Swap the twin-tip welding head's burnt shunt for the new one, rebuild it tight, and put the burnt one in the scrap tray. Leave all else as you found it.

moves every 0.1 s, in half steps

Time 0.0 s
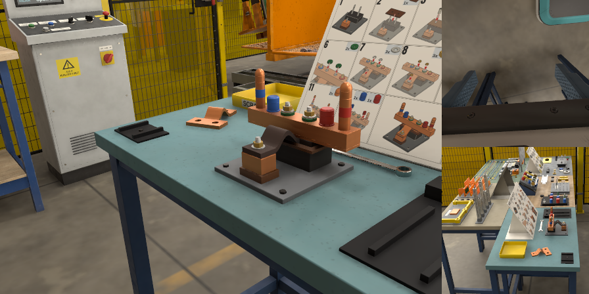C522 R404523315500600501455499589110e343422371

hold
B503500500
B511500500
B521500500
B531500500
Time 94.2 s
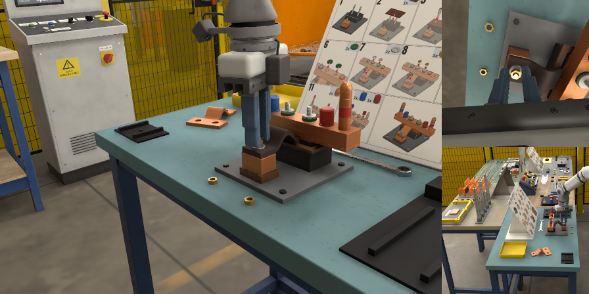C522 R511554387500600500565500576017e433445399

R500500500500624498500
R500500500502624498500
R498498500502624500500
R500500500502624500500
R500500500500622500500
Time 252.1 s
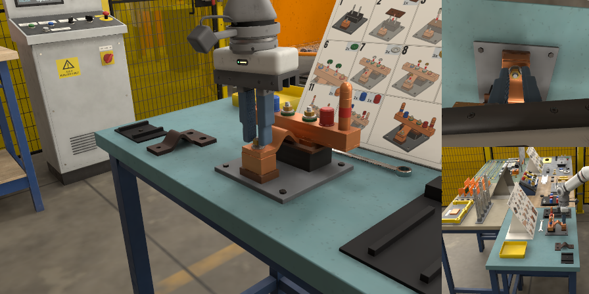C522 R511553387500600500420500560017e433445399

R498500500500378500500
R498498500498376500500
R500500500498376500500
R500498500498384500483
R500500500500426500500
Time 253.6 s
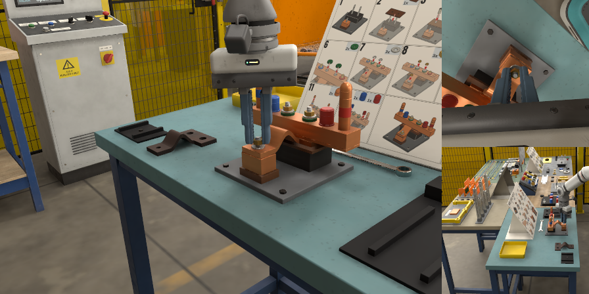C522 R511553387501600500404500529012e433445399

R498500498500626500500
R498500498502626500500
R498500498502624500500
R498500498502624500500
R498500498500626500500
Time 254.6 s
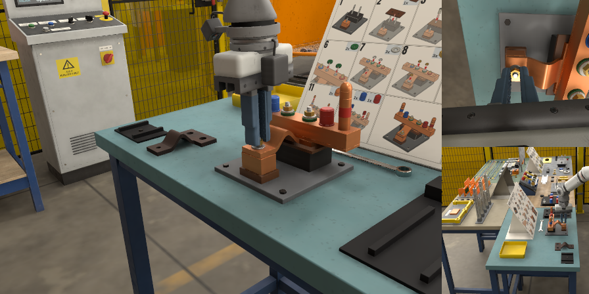C522 R511553387500600500579500562012e433445399

R498500498502626500500
R498500498502626500500
R498500498500626500500
R498500498500626500500
R498500498500624500500
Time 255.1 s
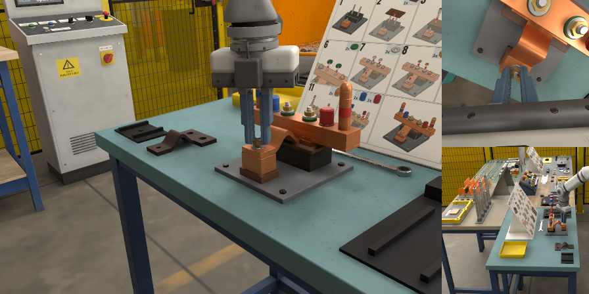C522 R511553387500600500591500458012e433445399

R498500498502624500500
R498500498500624500500
R498500498500626500500
R498500498500618500510
R498500498500576500505
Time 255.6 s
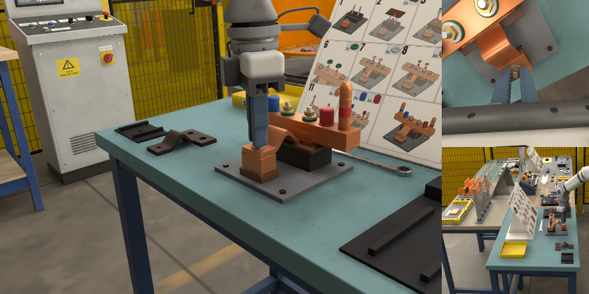C522 R511554387500600500510500400013e433445399

R498500498500532500500
hold
R500500500500492500500
R500500500500452500500
R500498500498406500500
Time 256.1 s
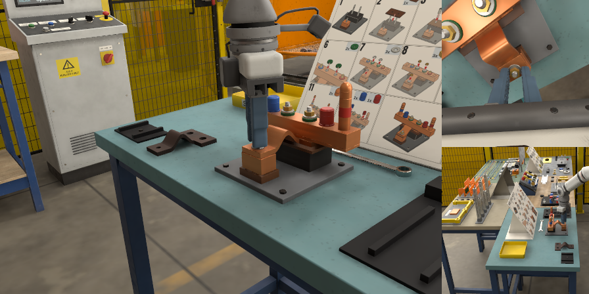C522 R511554387500600500525500403017e433445399

R500498500498382500500
R500500502500378500500
R500500500500376500500
R500500500500376500500
R500498500498376500500
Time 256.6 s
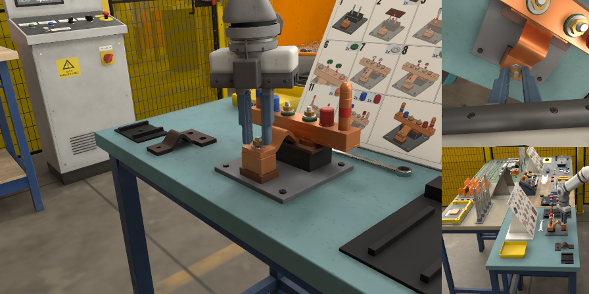C522 R511554387500600500597500477017e433445399

R500500500498378500500
R500500500500376502500
R500500500500376502500
R500500500500376500500
R498500500498378500500
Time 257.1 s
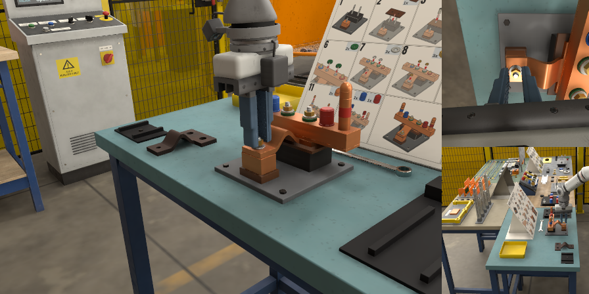C522 R511554387500600500573500568017e433445399

R498498500498378500500
R500500500500376500500
R500500500500376500500
R500500498498376500500
R500498500498376500500
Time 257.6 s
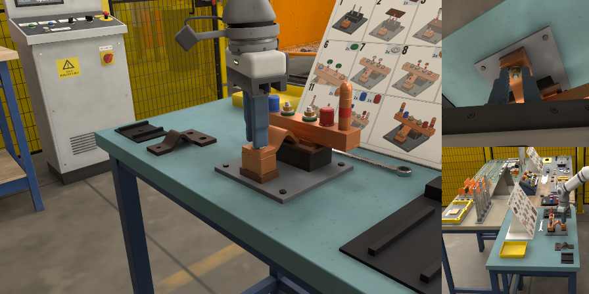C522 R511554387500600500463500593017e433445399

R500498500498376502500
R500500500498378502500
R500500500500378500500
R500500500500376500500
R500500500500376500500
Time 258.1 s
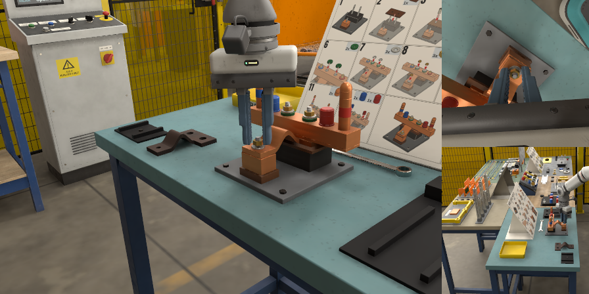C522 R511553387500600500400500510017e433445399

R500500500498376500500
R500500500498386500483
R500498500500426500500
R500500500500470500500
R500500500500494500500
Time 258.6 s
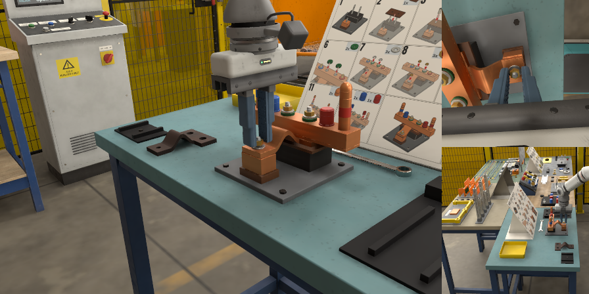C522 R511554387500600500415500447017e433445399

hold
hold
hold
hold
hold
hold
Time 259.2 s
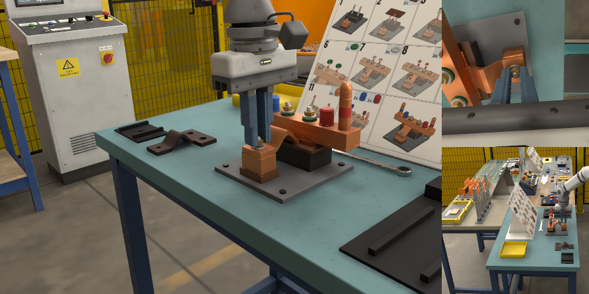C522 R511554387500600500415500447012e433445399

R498500498500548500500
R498500498500598500500
R498500498500622500500
R498500498502624500500
R498500498502624500500
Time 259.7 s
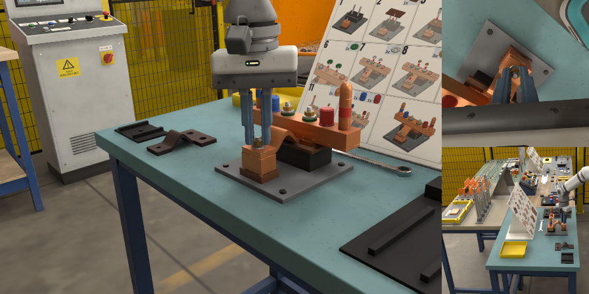C522 R511554387500600500404500529012e433445399

R498500498500624500500
R498500498500624500500
R498500498500624500500
R498500498502624500500
R498500498502624500500
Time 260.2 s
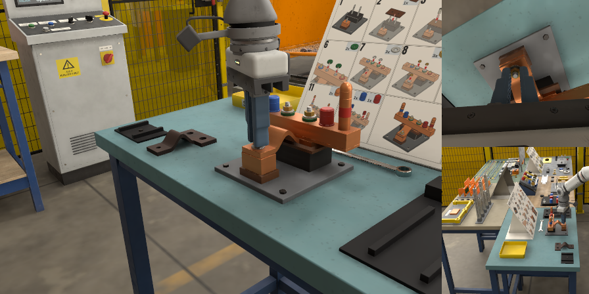C522 R511554387500600500482500598012e433445399

R498500498502626500500
R498500498500626500500
R498500498500624500500
R498500498502624500500
R498500498502624500500
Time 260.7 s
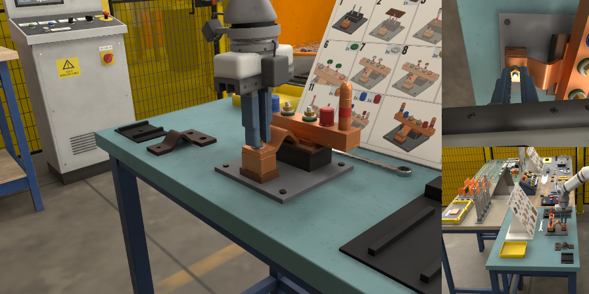C522 R511554387500600500579500561012e433445399

R498500500502624500500
R498500500502624500500
R498500500502624500500
R498500500500624500500
R498500500500624500500
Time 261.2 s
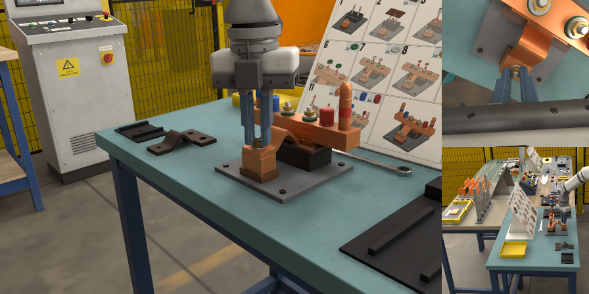C522 R511554387500600500595500469012e433445399

R498500500500624500500
R498500500502624498500
R498500500502624498500
R498500500500616500510
R498500498500576500505
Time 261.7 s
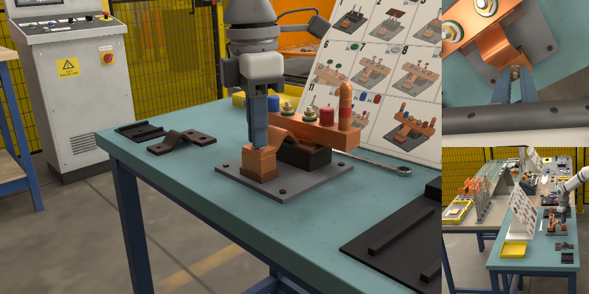C522 R511554387500600500509500400012e433445399

hold
hold
R502498502500492500500
R502498502500452500500
R500500500500406500500
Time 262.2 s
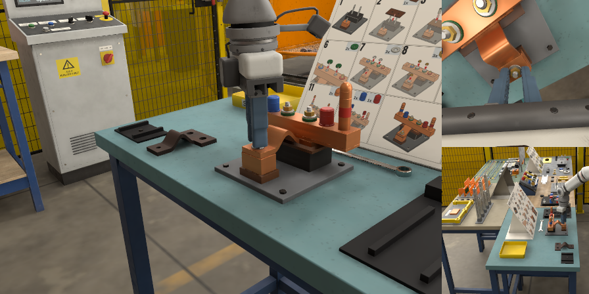C522 R511554387500600500525500403017e433445399

R500500498498382500500
R500500500498378500500
R500500500498376502500
R500500500500376502500
R500500500500376500500
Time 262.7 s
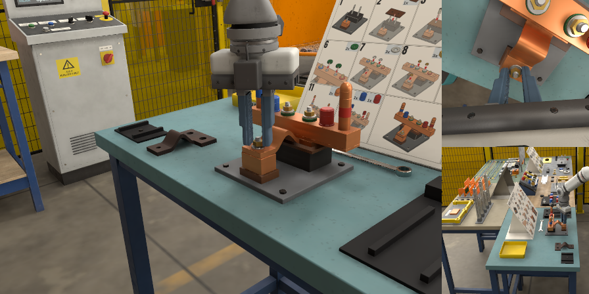C522 R511554387500600500594500467017e433445399

R498498500500376500500
R498498500498376500500
R500500500498378500500
R500500500500378500500
R500500500500376502500
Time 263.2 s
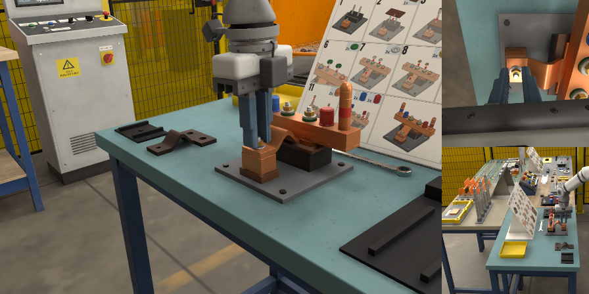C522 R511554387501600500573500568017e433445399

R500500500498376502500
R500500500498376500500
R498498500500376500500
R500498500500378500500
R500500500498378500500
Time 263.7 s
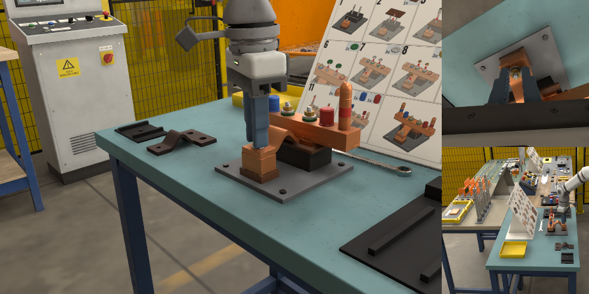C522 R511554387500600500473500596017e433445399

R500500500498376500500
R500500500498376500500
R500498500500376500500
R500500500500376500500
R500500500498378500500
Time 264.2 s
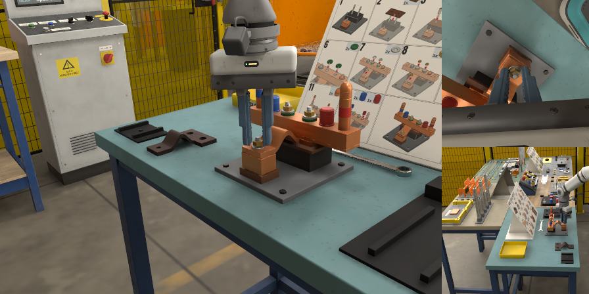C522 R511554387500600500400500510017e433445399

R500500500498378500500
R500500500498384500483
R500500498500424500500
R500500500500470500500
R500498500
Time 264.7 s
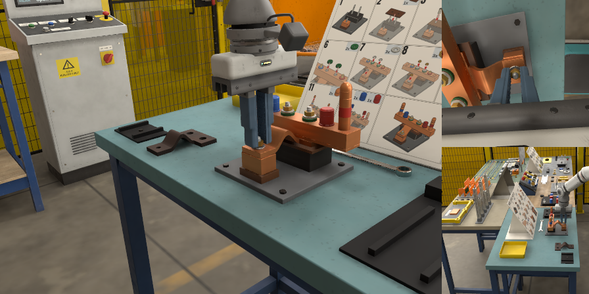C522 R511554387500600500415500447012e433445399

hold
hold
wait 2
R498498500500548500500
R498498500500596500500
R498498500502622500500
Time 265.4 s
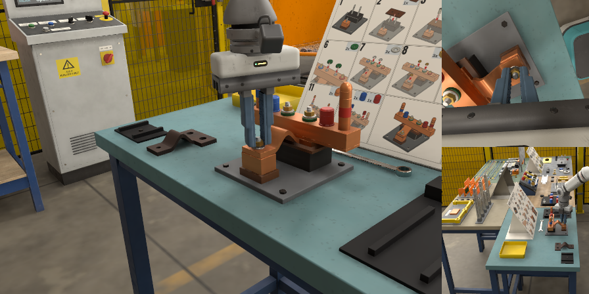C522 R511554387500600500401500487012e433445399

R498498500502624500500
R498498500502624500500
R498498500502624500500
R498498500502624500500
R498498500502622500500
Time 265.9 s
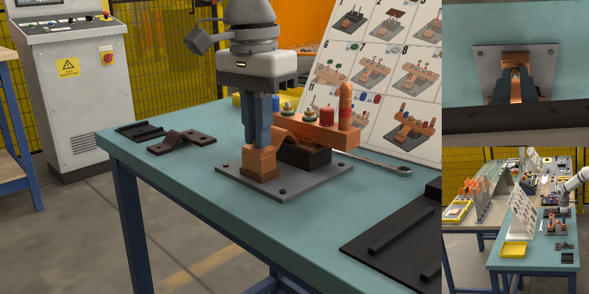C522 R511554387500600500443500582012e433445399

R498498500502622500500
R498498500502624500500
R498498498502624500500
R498498498502624500500
R498498498502624500500
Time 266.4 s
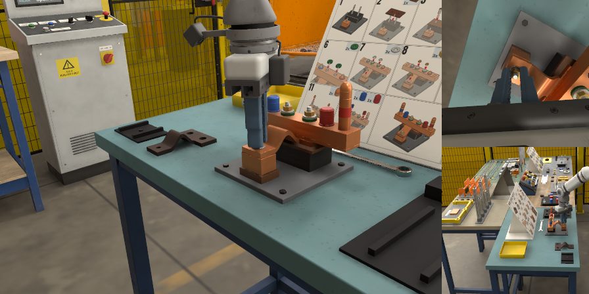C522 R511554387500600500536500593012e433445399

R498498498502622500500
R498498498502622500500
R498498498500624500500
R498498498500624500500
R498498498502624500500
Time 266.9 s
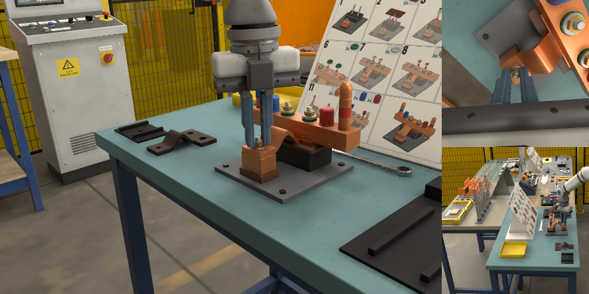C522 R511554387500600500600500500012e433445399

R498498498502624500500
R498498498500624500500
R498498498500622500500
R498498498500622500500
R498498498500624500500
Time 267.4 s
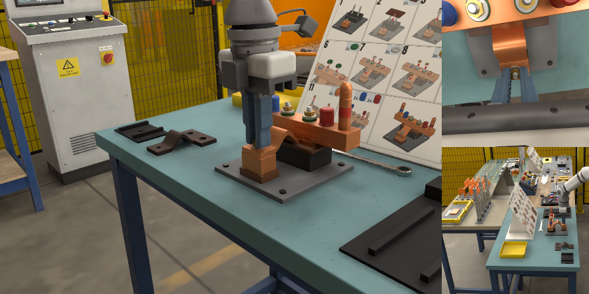C522 R511554387500600500547500412012e433445399

R498498498500616500510
R498498498500576500505
hold
hold
R500500500500492500500
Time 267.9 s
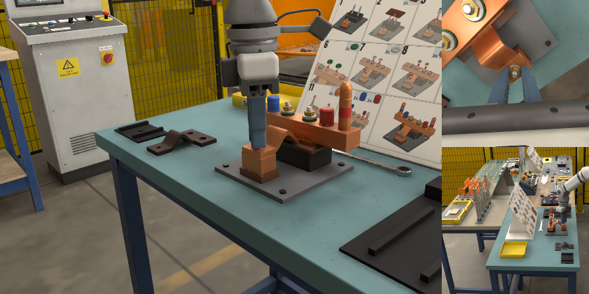C522 R511554387500600500504500400017e433445399

R500500500500452500500
R498500500500406500500
R498500500500382500500
R500500500500378500500
R502500500500376500500
